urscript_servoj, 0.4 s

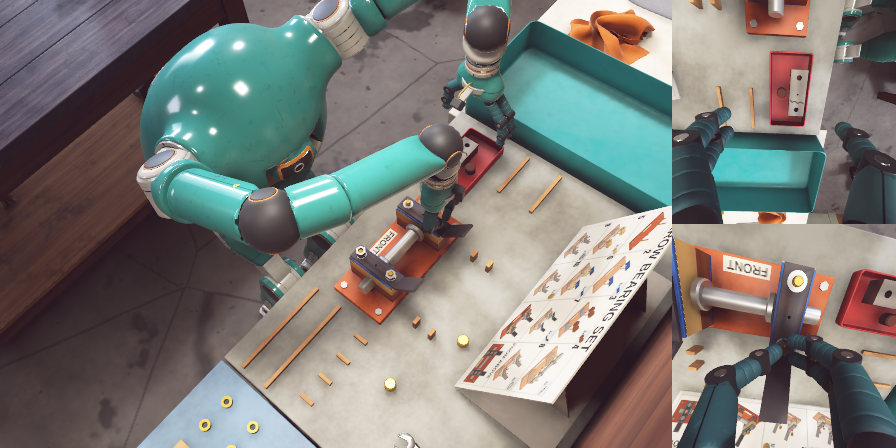R joints 147 37 -99 90 -58 76 154, 468 50 105, 0 2 -100, -20 98 2, 6, tips 0 -11 143, 12 12 145, -12 12 145. L joints 138 87 -83 117 -62 98 -121, 421 236 175, -1 0 -100, -100 4 1, 115, tips 0 66 145, 12 -65 147, -12 -65 147. Torso joints 366. Base. Camera 816 -483 1209, -39 32 -86, 76 64 -11
servoj([2.5619, 0.6415, -1.7353, 1.5643, -1.0135, 1.3216, 2.6844]) # right
rq_move(244) # right
set_thumb([0.000, -0.011, 0.143]) # right
set_index([0.012, 0.012, 0.145]) # right
set_middle([-0.012, 0.012, 0.145]) # right
servoj([2.4164, 1.5182, -1.4429, 2.0407, -1.0830, 1.7030, -2.1137]) # left
rq_move(23) # left
set_thumb([0.000, 0.066, 0.145]) # left
set_index([0.012, -0.065, 0.147]) # left
set_middle([-0.012, -0.065, 0.147]) # left
set_torso([0.366])
set_base([0.000, 0.000, 0.0000])

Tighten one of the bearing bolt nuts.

servoj([2.4746, 0.6498, -1.6066, 1.5566, -1.1050, 1.4118, 1.9408]) # right
rq_move(213) # right
set_thumb([0.000, -0.019, 0.145]) # right
set_index([0.012, 0.018, 0.147]) # right
set_middle([-0.012, 0.018, 0.147]) # right
rq_move(22) # left
set_thumb([0.000, 0.067, 0.145]) # left
set_index([0.012, -0.066, 0.146]) # left
set_middle([-0.012, -0.066, 0.147]) # left
set_base([0.000, 0.000, -0.0002])
